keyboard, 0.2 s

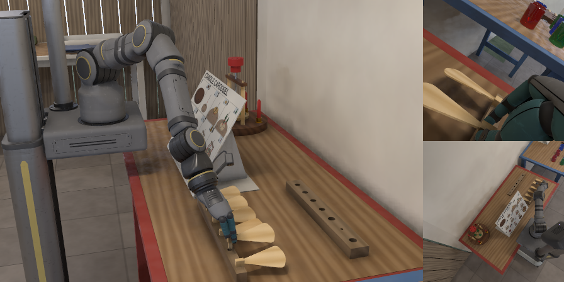R 33 537 902, 29 96 7, 24 0 -97, 0, tips 12 30 104, 13 48 106, 5 37 55. Base. Camera 594, -1 34 94, 100 2 0

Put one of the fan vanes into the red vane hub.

> d2 r29 w18 q2 middle 0 0 -1
